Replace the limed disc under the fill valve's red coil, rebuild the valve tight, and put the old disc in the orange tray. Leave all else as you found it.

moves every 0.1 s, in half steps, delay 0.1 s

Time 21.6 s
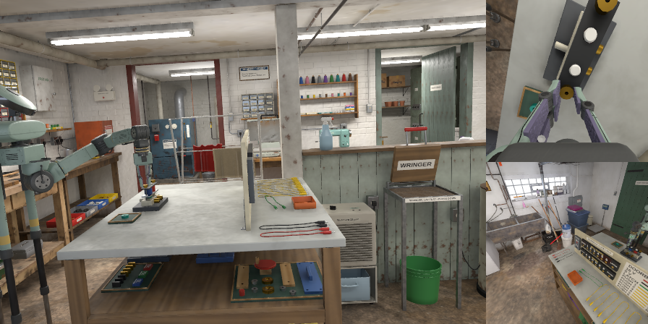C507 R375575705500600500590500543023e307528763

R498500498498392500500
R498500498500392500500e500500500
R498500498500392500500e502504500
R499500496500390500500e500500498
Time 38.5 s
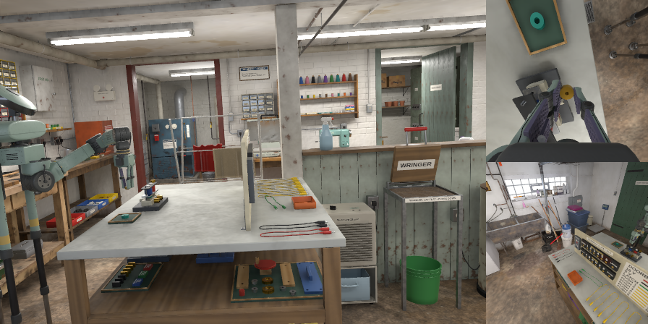C507 R351577705501600500408501539023e295530775

R484582500499576504500
R494588499500576502500
R500574500500574500500
R500556500500574500500
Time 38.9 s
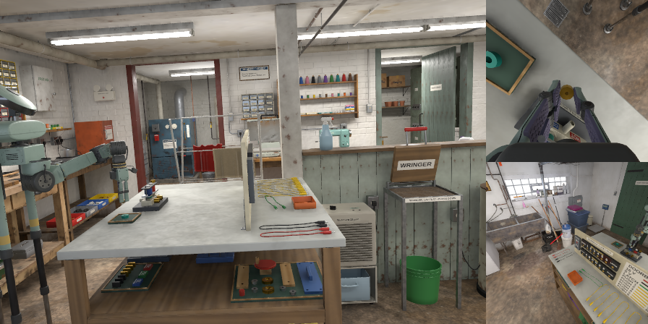C507 R346594706499600500443500582023e297544780

R500534500500558500500
R500520500500540500500
R500508500500520500500
hold
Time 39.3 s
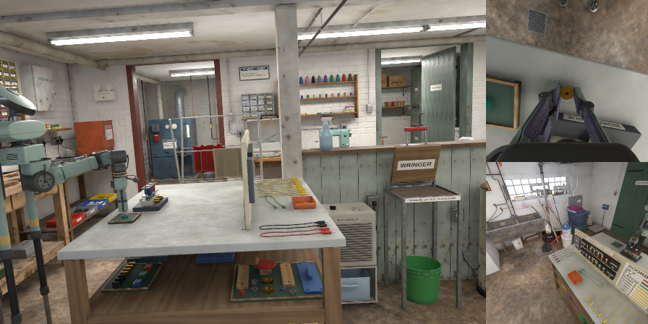C507 R346603706499600500484500599023e298552781

hold
R500502500500500500513
hold
hold
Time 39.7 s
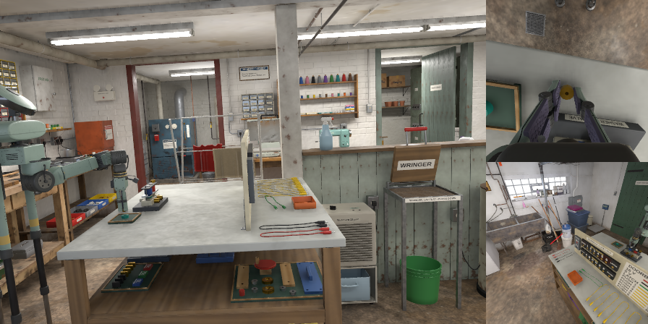C507 R346603706500600500487500599023e298552781

hold
hold
hold
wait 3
R500486500
